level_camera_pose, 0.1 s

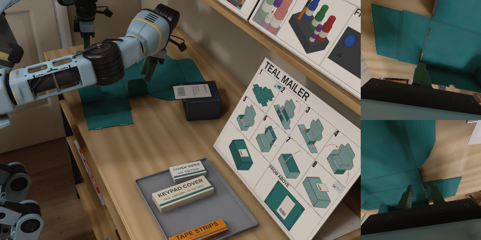R -117 766 1312, -34 94 -9, 27 0 -96, 40. L -344 763 1490, -9 100 -2, 27 0 -96, 0. Base. Camera 1667, 0 59 81, 100 0 0
R471691578466594491527500404040 L414691622491600498527500404000 B500500500

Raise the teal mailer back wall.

R469696577461591489526500403040 L413692622490599498527500404000
